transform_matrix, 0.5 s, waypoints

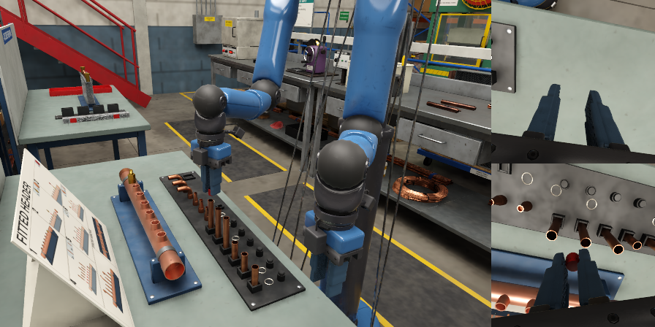R 414 82 150, 0 1 -100, -49 87 1, 16. L 321 456 128, 0 0 -100, -9 100 0, 32. Base. Camera 647 860 555, -36 -85 -38, -93 38 2
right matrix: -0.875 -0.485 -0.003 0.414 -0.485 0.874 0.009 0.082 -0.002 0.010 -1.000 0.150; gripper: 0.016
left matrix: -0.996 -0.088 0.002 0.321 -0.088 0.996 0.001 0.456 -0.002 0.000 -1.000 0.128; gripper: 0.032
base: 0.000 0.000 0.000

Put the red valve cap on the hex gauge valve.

right matrix: -0.129 -0.992 -0.004 0.481 -0.992 0.129 0.002 -0.016 -0.001 0.004 -1.000 0.152; gripper: 0.000
left matrix: -0.996 -0.088 0.002 0.320 -0.088 0.996 0.001 0.456 -0.002 0.001 -1.000 0.128
